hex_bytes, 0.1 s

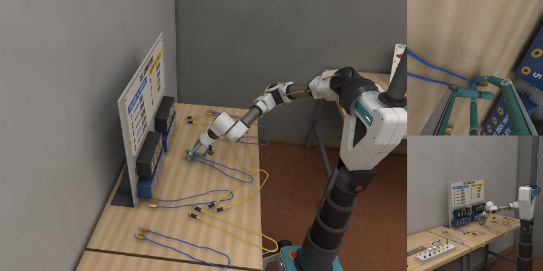R -29 1041 1165, -48 86 16, -82 -50 28, 24, tips 0 41 169, 7 -1 198, -7 -1 198. Base. Camera 1052, 2 61 79, 100 -3 0

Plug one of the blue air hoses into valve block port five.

800800800800800800C078008008007E48267FE81A8247FD800800800
